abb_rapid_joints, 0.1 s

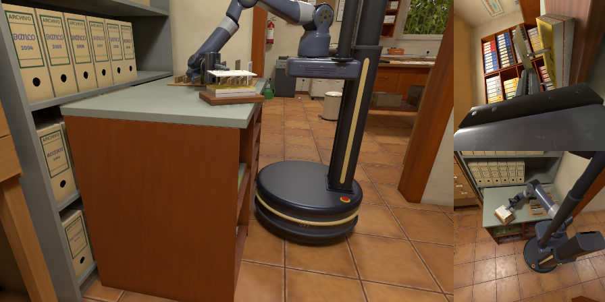R joints -33 83 54 76 99 -48, 363 454 880, -76 65 -5, 3 -4 -100, 3. Torso joints 533. Base. Camera 74 1410 968, 26 -89 -38, -96 -29 1
MoveAbsJ [-33.2,83.4,53.8,75.7,98.9,-48.5], vmax, fine, tool0;
g_MoveTo 3.0;
Set_torso [533.0];
Set_base [0.0,0.0,0.0];

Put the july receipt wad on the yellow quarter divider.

MoveAbsJ [-33.0,83.5,54.1,75.8,98.9,-49.0], vmax, fine, tool0;
g_MoveTo 0.1;
Set_base [0.0,0.1,0.0];
